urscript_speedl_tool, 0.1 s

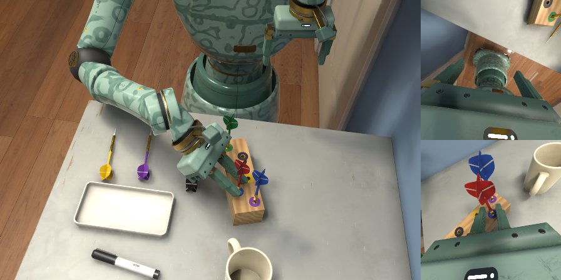R 76 739 453, 69 62 -36, -46 -1 -89, 22. L 200 636 711, 0 100 0, -100 0 -5, 110. Camera 818, 2 80 61, 100 -3 0

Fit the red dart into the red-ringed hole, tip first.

speedl(in_tool([0.000, 0.000, 0.000, 0.00, 0.00, 0.00]), a=5) # right
rq_move(254) # right
speedl(in_tool([0.000, 0.000, 0.000, 0.00, 0.00, 0.00]), a=5) # left
rq_move(0) # left
